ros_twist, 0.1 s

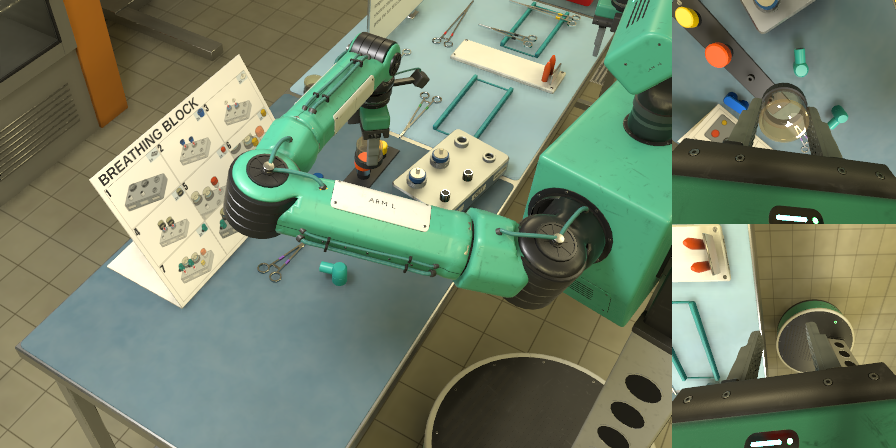R 304 -490 181, 0 0 -100, -95 -32 0, 49. L 492 112 196, 0 0 -100, -76 65 0, 49. Base. Camera -156 938 1158, 44 -50 -75, -75 -66 0

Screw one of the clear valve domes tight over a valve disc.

right_twist: {linear: {x: 0.000, y: 0.000, z: 0.000}, angular: {x: 0.00, y: 0.00, z: 0.00}}
right_gripper: {position: 0.049}
left_twist: {linear: {x: -0.079, y: -0.211, z: -0.021}, angular: {x: 0.08, y: 0.02, z: 0.28}}
left_gripper: {position: 0.039}
cmd_vel: {linear: {x: 0.000, y: 0.000}, angular: {z: 0.00}}
